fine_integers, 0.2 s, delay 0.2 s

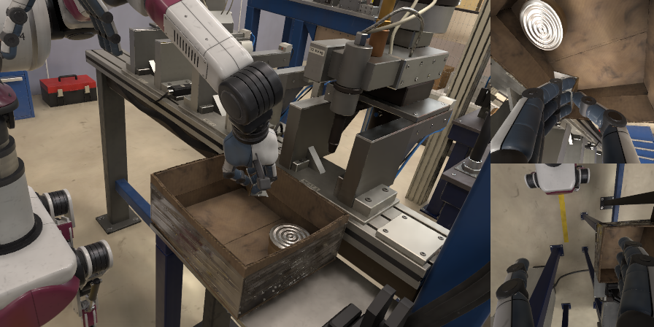R 451 90 1188, 0 0 -100, 0 100 0, 126, tips 0 -75 145, 23 74 147, 0 74 147, -23 74 147. L 634 351 962, -26 38 -89, -53 -83 -20, 0, tips 0 10 145, 23 -5 146, 0 -7 147, -23 -7 146. Camera 1066 -104 1349, -61 62 -49, 66 74 12
45150,9022,118849,-7,-31412,-2,12610,0,-7529,14510,2303,7361,14675,0,7361,14675,-2303,7361,14675,63430,35062,96216,-26924,7225,5097,0,0,959,14470,2303,-491,14615,0,-687,14663,-2303,-659,14599

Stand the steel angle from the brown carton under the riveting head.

45139,9022,118859,-7,-31420,-5,12610,0,-7528,14510,2303,7360,14675,0,7360,14675,-2303,7360,14675,64838,39498,99150,-24251,13163,4178,0,0,-7,14062,2303,-95,14482,0,-109,14399,-2303,-219,14428
